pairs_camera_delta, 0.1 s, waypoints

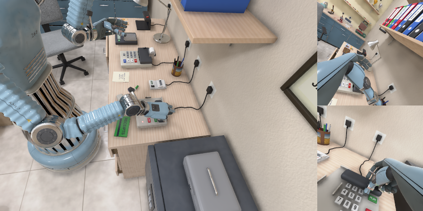R 10 40 857, -17 37 91, 98 -7 21, 39, tips 17 62 127, 26 118 127, 6 117 128, -9 63 72, -21 61 63. L -169 -373 802, 94 15 30, 11 69 -71, 108, tips 16 -23 126, 25 -155 127, 7 -155 127, -11 -156 122, -28 -156 103. Camera 759, 11 -60 -79

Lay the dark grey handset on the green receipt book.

R: position x=+0 y=-1 z=-1 rotation rx=-0.1 ry=+0.5 rz=+0.0 grip=-16 thumb thumb_x=+0 thumb_y=+8 thumb_z=-1 index index_x=-1 index_y=-8 index_z=-1 middle middle_x=+0 middle_y=-6 middle_z=-2 ring ring_x=+0 ring_y=+0 ring_z=-3 little little_x=+1 little_y=+0 little_z=-3 | L: position x=+0 y=+0 z=+0 rotation rx=+0.0 ry=+0.1 rz=+0.0
